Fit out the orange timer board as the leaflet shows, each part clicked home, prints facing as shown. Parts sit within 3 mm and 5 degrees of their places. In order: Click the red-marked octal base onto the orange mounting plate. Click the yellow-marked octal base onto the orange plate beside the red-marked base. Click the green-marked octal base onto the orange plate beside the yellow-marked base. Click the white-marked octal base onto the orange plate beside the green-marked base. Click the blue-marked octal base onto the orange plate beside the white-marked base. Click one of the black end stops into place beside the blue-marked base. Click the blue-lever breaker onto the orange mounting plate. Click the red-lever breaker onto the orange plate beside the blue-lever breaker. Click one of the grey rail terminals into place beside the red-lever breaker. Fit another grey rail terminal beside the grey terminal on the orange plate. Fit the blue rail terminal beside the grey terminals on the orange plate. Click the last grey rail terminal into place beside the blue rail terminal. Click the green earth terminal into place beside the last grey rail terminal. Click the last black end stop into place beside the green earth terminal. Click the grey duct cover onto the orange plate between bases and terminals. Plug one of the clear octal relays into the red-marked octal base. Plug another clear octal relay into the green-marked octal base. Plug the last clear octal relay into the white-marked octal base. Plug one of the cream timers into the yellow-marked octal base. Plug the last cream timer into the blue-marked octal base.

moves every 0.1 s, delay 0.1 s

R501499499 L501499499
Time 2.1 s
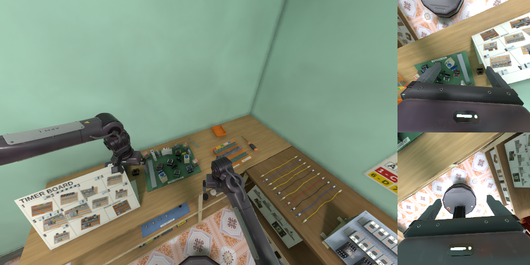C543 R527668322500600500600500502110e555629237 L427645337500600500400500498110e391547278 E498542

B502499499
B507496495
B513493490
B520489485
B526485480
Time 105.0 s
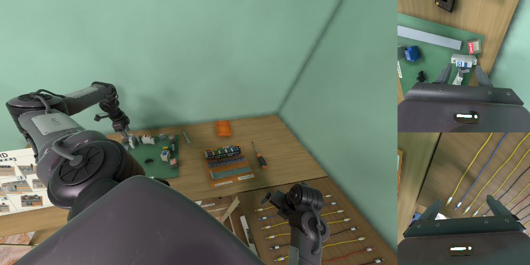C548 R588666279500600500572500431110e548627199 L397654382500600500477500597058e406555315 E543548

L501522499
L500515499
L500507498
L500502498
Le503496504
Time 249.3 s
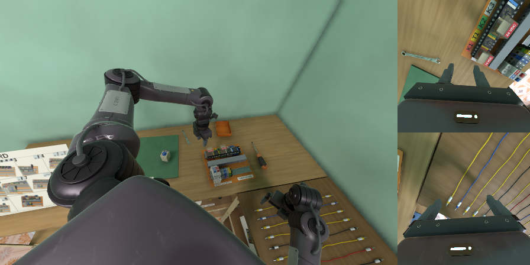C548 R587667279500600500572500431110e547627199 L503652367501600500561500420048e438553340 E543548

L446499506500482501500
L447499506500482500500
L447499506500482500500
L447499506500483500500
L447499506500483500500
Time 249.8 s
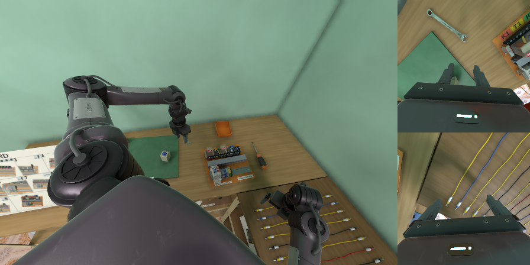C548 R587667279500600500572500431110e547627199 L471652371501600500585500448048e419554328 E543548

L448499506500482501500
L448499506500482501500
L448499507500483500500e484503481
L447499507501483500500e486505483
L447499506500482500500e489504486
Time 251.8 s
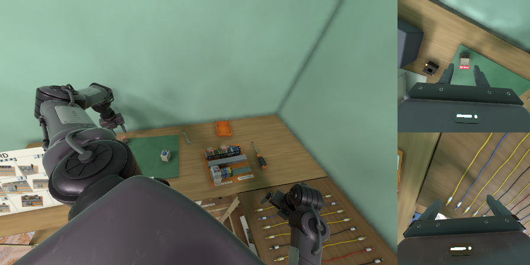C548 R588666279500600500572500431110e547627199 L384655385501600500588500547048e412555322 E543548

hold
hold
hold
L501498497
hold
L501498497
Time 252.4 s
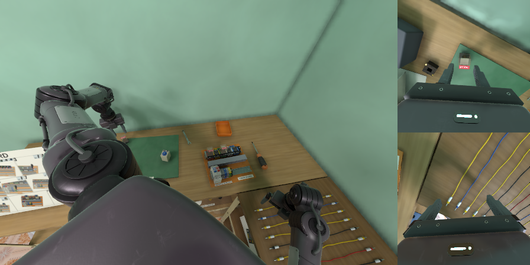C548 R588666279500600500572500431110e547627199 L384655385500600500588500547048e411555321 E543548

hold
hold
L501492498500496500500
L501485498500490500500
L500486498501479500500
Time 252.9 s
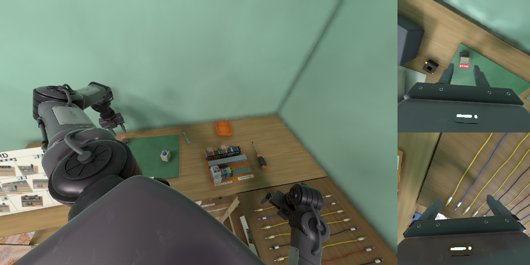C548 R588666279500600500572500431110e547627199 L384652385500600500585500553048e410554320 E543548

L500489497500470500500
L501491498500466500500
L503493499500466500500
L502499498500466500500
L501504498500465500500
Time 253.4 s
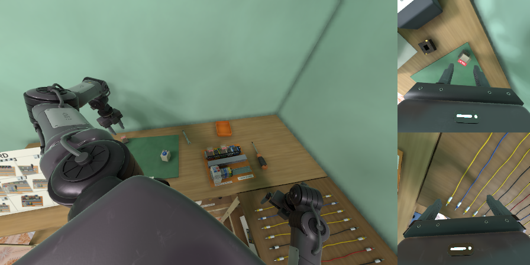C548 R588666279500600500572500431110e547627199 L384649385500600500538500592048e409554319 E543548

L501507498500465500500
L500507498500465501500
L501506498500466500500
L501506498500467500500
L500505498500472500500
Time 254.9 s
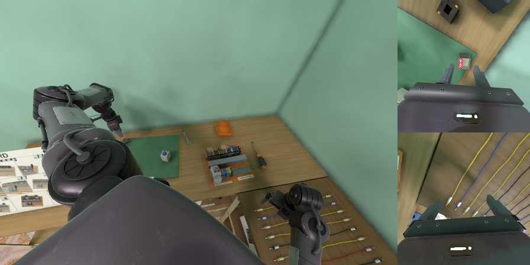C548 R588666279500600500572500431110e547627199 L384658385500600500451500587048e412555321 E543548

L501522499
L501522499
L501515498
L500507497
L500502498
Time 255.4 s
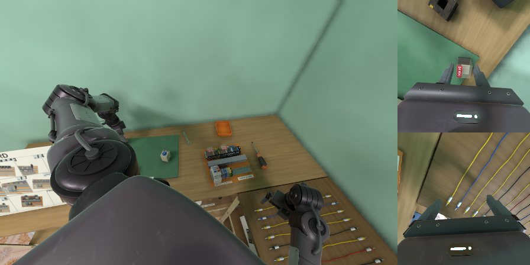C548 R587666279500600500572500431110e547627199 L384667385500600500451500587048e415557325 E543548

hold
hold
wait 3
L501498498500499500460
L501498498500499500460
L501499498501500500460
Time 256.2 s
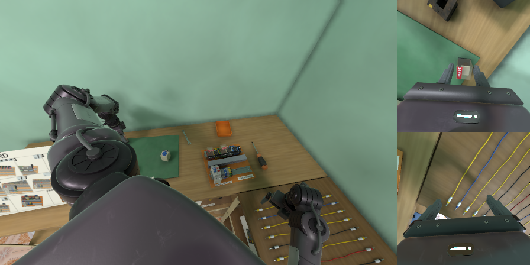C548 R588666279500600500572500431110e547627199 L384667385500600500450500587048e415557325 E543548

hold
L500498498500500500462
hold
hold
hold
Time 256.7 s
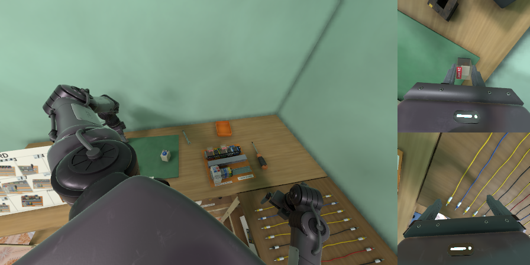C548 R588666279500600500572500431110e547627199 L384667385500600500450500587034e415557325 E543548

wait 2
L501485498
L502471498500501500500
L508459497500502500500
L517454495500502500500e483491481
L532463493499503499500e485492482
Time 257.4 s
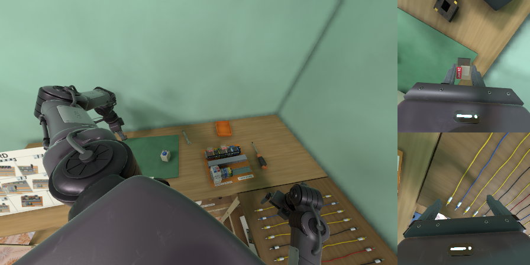C548 R588667278500600500572500431110e548627199 L388652385500600501452499588034e408554317 E543548

L544476492499503500500
L552489492500503500500
L555496493500503499500
L555499492500503500500
L554499492500503500500
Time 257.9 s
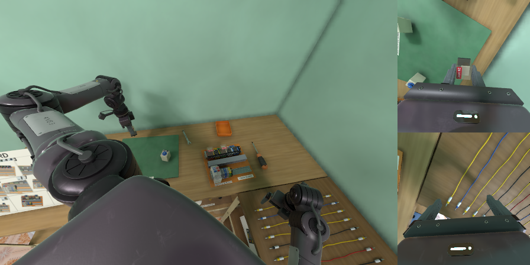C548 R588666279500600500572500431110e547627199 L412645381500600500457500590034e404552312 E543548

L554499492
L555499492500502499500
L554499492500503500500
L554499492500503500500
L554498492500503500500
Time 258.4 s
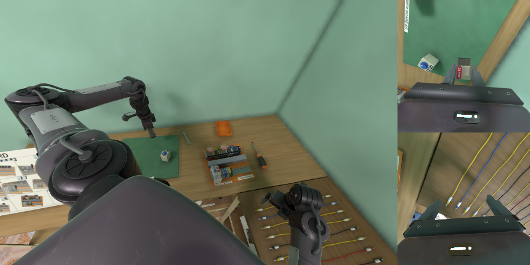C548 R587666279500600500572500431110e547627199 L445645377499600500462499592034e408552318 E543548

L554498492500503499500
L554499492500503499500
L554499492500503500500
L554498492500503500500e528501525
Re501498501 L554498492500503499500e532499524
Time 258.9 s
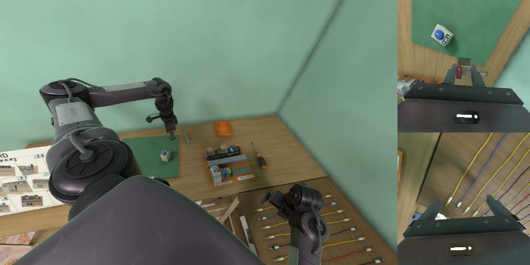C548 R587666279500600500572500431110e547627199 L471645373500600500466500594034e420554329 E543548

L554498492500503499500e534499525
L554499492500503500500e539500524
L554499492500502500500
L554499492500502500500
L553499492500503500500
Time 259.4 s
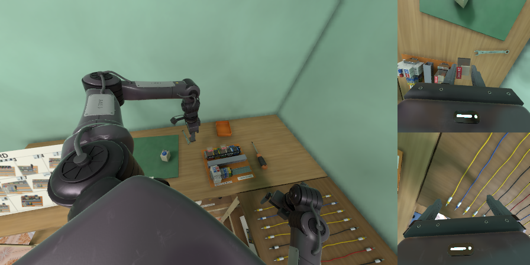C548 R587666279500600500572500431110e547627199 L504646369500600500472500596034e440554340 E543548

L554498492500503499500e546498513
L553498492501503499500e549492511
Re501499502 L554498492501503500500e553492507
L554499492500503500500e555495503
L553500492e554495499
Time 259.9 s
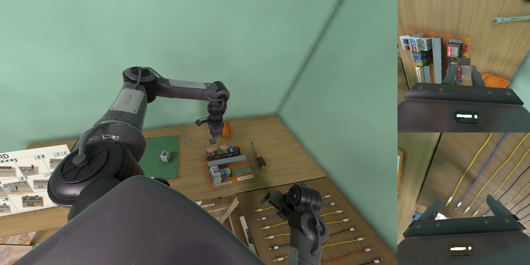C548 R587667279500600500572500431110e547627199 L530646365500600500477500597034e467551345 E543548

L550504493501502499500e552498494
L544511493501503499500
L527519495
L509524498
L499521499
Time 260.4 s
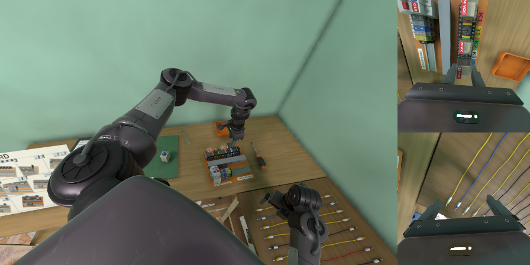C548 R586667279500600500572500431110e546627199 L551653363500600500480500598034e486555342 E543548

L498513499
L499506499
L500503498
L500501498
hold
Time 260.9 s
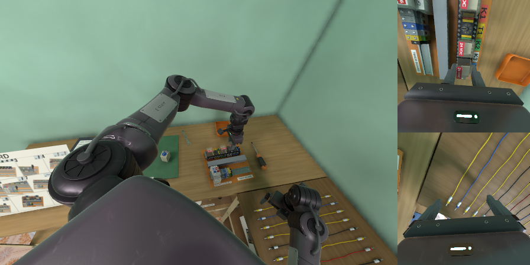C548 R586667279500600500572500431110e546627199 L552659363501600500480500598034e487558341 E543548

hold
L499500499
L500500498500500501500
L500499498
hold
hold
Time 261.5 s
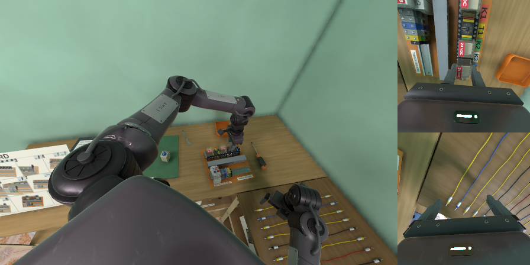C548 R586667279500600500572500431110e546627199 L552660363500600500480500598034e488558341 E543548

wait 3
L499499499
hold
L499499499
hold
hold
L497502498
L496504498
L497504499
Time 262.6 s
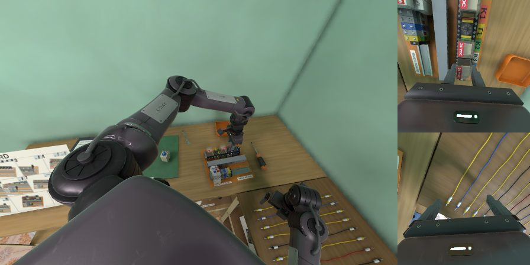C548 R586667279500600500572500431110e546627199 L551661363500600500480500598034e487559341 E543548

L498502499
L498501498
L497500498
L496501498
hold
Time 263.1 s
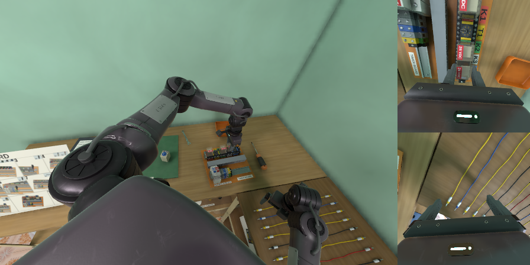C548 R586667279500600500572500431110e546627199 L550662363500600500480500598034e487559341 E543548

hold
L499500498
L500500499
L501501499
L500503499
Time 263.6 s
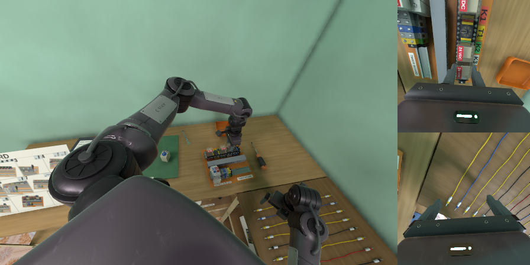C548 R587667279500600500572500431110e546627199 L550662363500600500480500598034e487559341 E543548

L499505498
L499510498
L499514499
L499513499
hold
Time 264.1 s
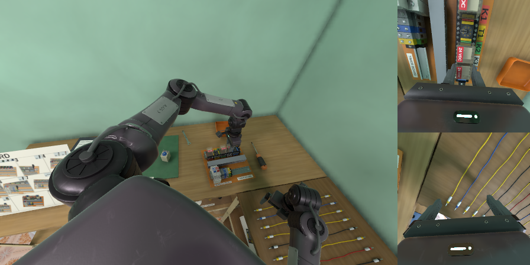C548 R587667279500600500572500431110e547627200 L550664364500600500480500598034e489561342 E543548

hold
hold
L499504499
L499499499
L499497498
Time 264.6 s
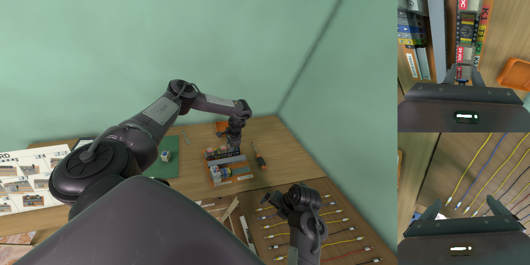C548 R587667279500600500572500431110e547627199 L550664363500600500480500598034e488561341 E543548

hold
hold
hold
L499498499500500500523
hold
hold
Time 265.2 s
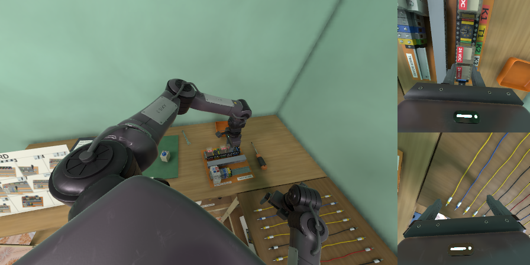C548 R586667279500600500572500431110e546627198 L550664363500600500480500598034e487561341 E543548

hold
hold
L500498498
L500497498
L500488498
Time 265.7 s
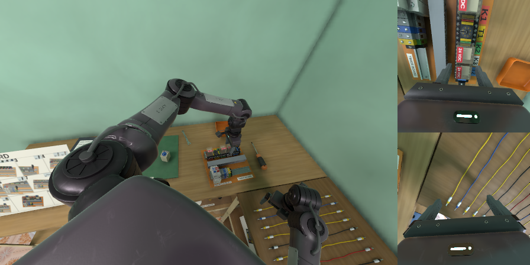C548 R587667279500600500572500431110e546627199 L550663363500600500480500598057e487560341 E543548

L496477498
L481474497500503500500e478483506
L465478494500505500500e464483508
L454487493500506500500e456488506
L450495493500506500500
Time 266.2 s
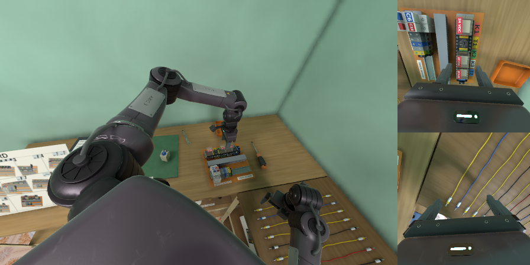C548 R586666279500600500572500431110e546627199 L537652361500600500486500599057e471552345 E543548

L450500493500507500500
L450500492500507500500
L450499492500506501500
L450499492499506501500
L450499493499507500500
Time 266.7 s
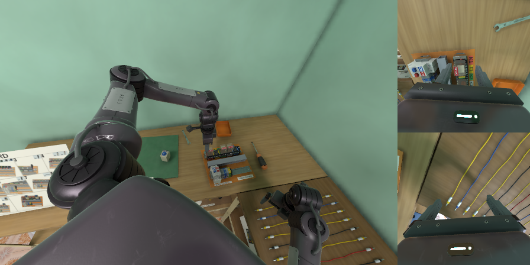C548 R587666279500600500572500431110e547627199 L507652358500600500500500600057e445551342 E543548

L450499493500507500500
L450500492500506500500
L450500492500506501500
L450499493500507501500
L450499492500507500500
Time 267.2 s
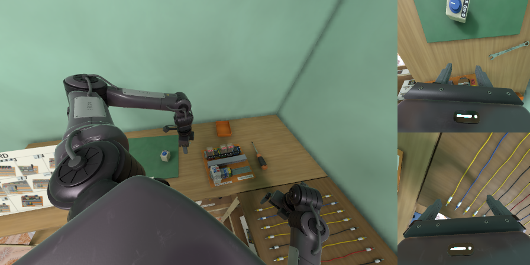C548 R587666279500600500572500431110e547627199 L482652355500600500511500599057e420553329 E543548

L450499492500506500500
L451500493500506500500e469509464
L460500494500505500500
L471500495500504500500
L481501497500503501500
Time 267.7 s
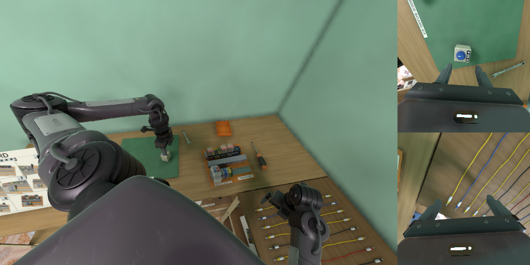C548 R587666279500600500572500431110e548627199 L459652353501600500522500598057e404557312 E543548

L490502498
L496502498
hold
hold
L500499499
hold
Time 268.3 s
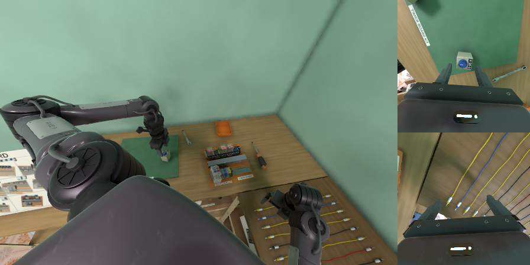C548 R587666279500600500572500431110e547627199 L456653352500600500523500597057e403557310 E543548

hold
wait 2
L500508499
L500518499
L500523499500501500500
L500522499
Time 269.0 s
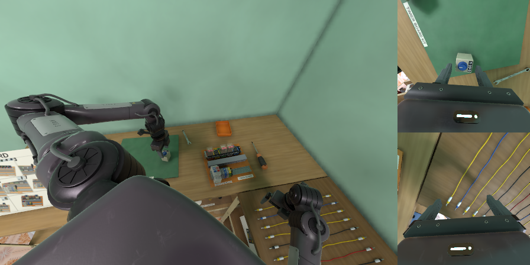C548 R587666279500600500572500431110e547627199 L456662353500600499524501597057e404556313 E543548

L500516498
L500508498501500500500
L500503498
hold
L500499499
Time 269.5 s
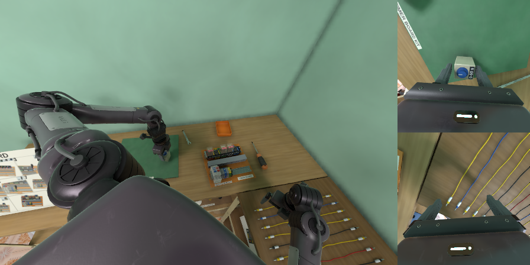C548 R587666279500600500572500431110e547627199 L456665353500600500524500597057e406555315 E543548

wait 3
L500499499500500500460
L500499499500500500460
L500499498500500500460
hold
L500499499500500500460
L500499499500500500490
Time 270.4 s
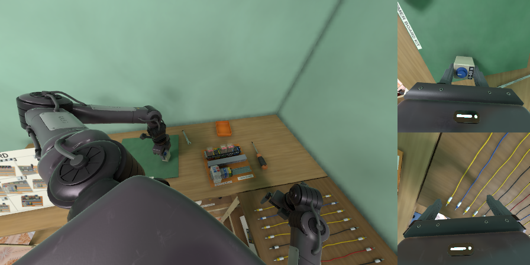C548 R587666279500600500572500431110e547627199 L456665353500600500524500597043e406555315 E543548

L500499499501500500490
L500499499501500500490
L500499499500500500500
hold
hold
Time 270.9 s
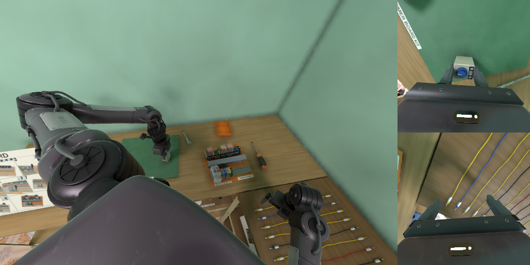C548 R587666279500600500572500431110e547627199 L456665353500600500524500597043e406555315 E543548

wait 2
L500488499500505500500
L500477499500511500500
L503468498500521500500
L507463498500530500500
L516465500500535500500
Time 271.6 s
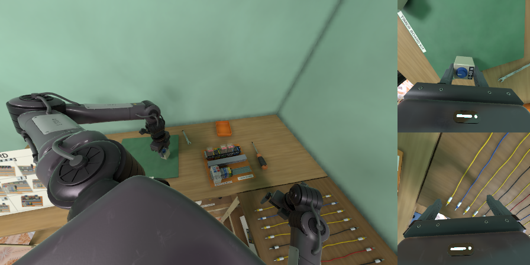C548 R587666279500600500572500431110e547627199 L457655352500600500546500589043e403555311 E543548

L525471502500535500500
L533481503500535500500
L537490503500535500500
L539495502500535500500
L540497502500535500500
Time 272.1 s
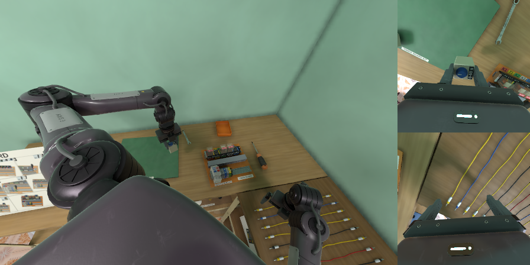C548 R587666279500600500572500431110e547627199 L475644354500600500594500534043e413553323 E543548

L540499502500535500500
L540499502501535499500
Re501500501 L540498503501535499500e534494524
L539499502500535500500
L540498503500535500500
